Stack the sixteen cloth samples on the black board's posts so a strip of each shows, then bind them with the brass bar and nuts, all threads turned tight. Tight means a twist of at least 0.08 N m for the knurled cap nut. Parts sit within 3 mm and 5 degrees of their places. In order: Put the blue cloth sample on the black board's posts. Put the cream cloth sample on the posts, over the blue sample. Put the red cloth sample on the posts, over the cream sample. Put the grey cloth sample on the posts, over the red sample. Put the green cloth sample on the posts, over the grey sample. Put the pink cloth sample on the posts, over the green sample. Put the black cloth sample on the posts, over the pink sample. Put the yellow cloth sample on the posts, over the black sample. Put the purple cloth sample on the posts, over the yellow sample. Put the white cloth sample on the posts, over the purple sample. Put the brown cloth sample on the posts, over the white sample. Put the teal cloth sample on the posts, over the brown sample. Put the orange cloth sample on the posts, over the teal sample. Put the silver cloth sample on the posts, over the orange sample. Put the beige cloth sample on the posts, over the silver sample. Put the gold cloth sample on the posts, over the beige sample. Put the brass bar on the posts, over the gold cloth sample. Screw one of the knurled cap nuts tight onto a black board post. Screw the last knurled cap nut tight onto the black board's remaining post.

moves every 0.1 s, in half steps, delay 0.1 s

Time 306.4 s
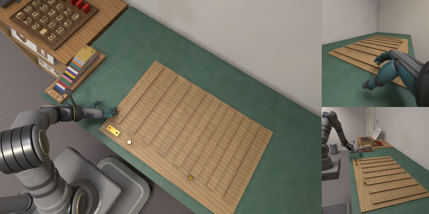C570 R454702321540569561588490454066t512500604i518578606m503579606e434611259

B467462500
B475471500
B486484500
R501502506500500500500
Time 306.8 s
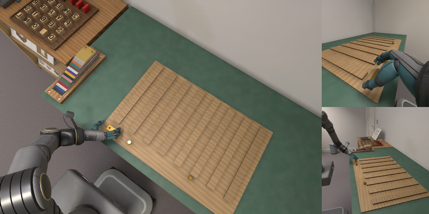C570 R458701303540569561588490454066t512500604i518578606m503579606e437611245

hold
hold
R501498498
hold
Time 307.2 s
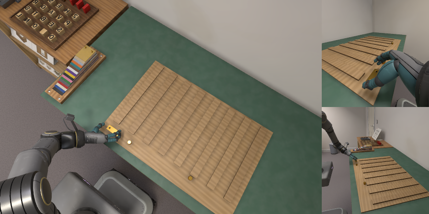C570 R458702302540569561588490454066t512500604i518578606m503579606e438611244

hold
R506510501
R509522501
R509528501500502500500
